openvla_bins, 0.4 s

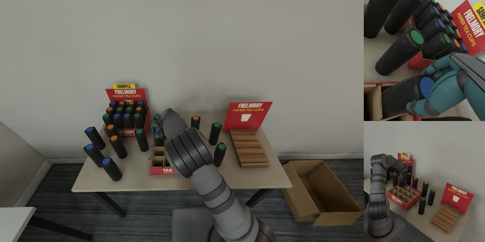R -130 70 797, 1 69 72, -72 -49 49, 37, tips 12 13 104, 18 62 105, 4 63 105. Base. Camera 1541, 0 -70 -71

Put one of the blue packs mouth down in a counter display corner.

128 130 130 128 128 128 125 127 115 130 128 136 129 128 133 129 128 128 128
